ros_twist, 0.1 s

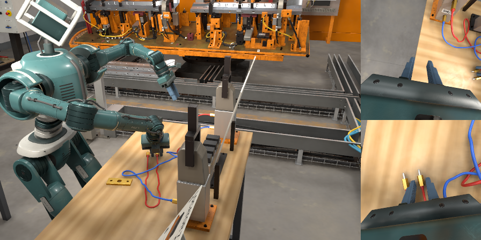R 456 30 16, -16 45 -88, 93 36 2, 26. L 438 351 155, 45 1 -89, 0 -100 -1, 32. Base. Camera 922 -1084 739, -28 86 -43, 95 30 -2

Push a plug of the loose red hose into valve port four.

right_twist: {linear: {x: -0.005, y: 0.010, z: 0.000}, angular: {x: 0.00, y: 0.00, z: 0.00}}
right_gripper: {position: 0.000}
left_twist: {linear: {x: 0.000, y: 0.000, z: 0.000}, angular: {x: 0.00, y: 0.00, z: 0.00}}
left_gripper: {position: 0.032}
cmd_vel: {linear: {x: 0.000, y: 0.000}, angular: {z: 0.00}}
